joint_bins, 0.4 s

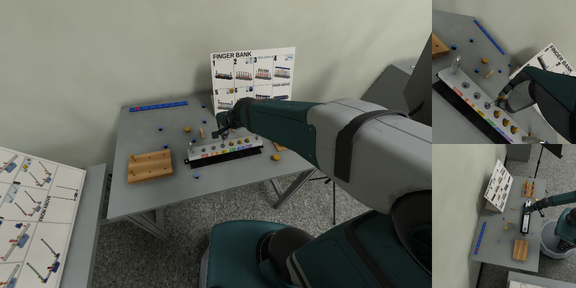R joints -24 -8 132 19 0, 435 185 931, 0 0 -100, 91 41 0, 0, tips 15 36 124, 16 57 126, 7 45 62. Torso joints 480. Base. Head 5 53. Camera 14 179 1424, 61 5 -79, 8 -100 0

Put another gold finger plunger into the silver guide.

128 132 131 121 128 0 128 128 128 128 128 128 128 128 128 128 128 128 128 128 128
